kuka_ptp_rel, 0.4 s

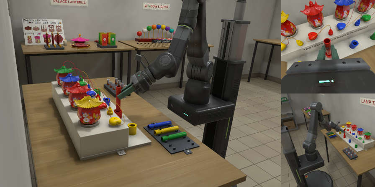R joints -26 33 112 -102 36 136, 595 131 115, 76 -27 -59, -33 -94 0, 18. Torso joints 365. Base. Camera 977 973 460, -46 -82 -34, -88 48 5

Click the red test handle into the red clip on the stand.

PTP_REL {A1 0.88, A2 2.77, A3 0.51, A4 -5.09, A5 0.08, A6 5.79}
GRIP(0.3)
